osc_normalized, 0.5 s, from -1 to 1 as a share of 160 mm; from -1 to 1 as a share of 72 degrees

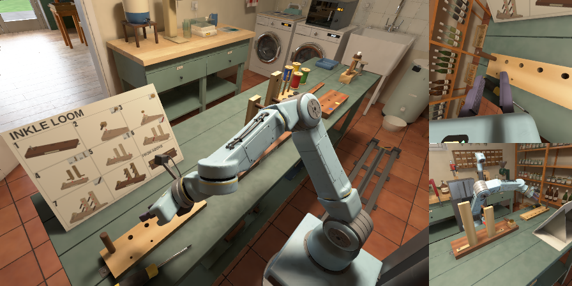R 438 452 134, 53 58 -62, 44 -81 -39, 29. Camera 140 576 601, 51 -57 -65, -72 -70 5

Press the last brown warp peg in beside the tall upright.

[0.100, 0.364, -0.158, -0.140, -0.260, 0.251, 0.21]
